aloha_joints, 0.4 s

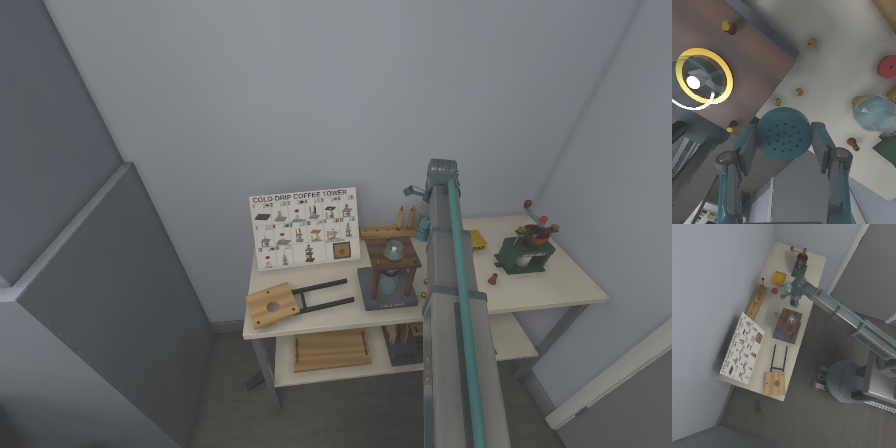R joints 18 97 135 137 0 -97 -57, 744 -219 269, 0 0 -100, 64 -77 0, 56. Torso joints 701. Camera 40 160 921, 76 -9 -64, -11 -99 0
[0.305, 1.688, 0.135, 0.137, -0.002, -1.687, -1.000, 0.59, 0.701]

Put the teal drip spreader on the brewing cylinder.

[0.188, 1.724, 0.116, 0.118, 0.002, -1.725, -0.883, 0.49, 0.701]
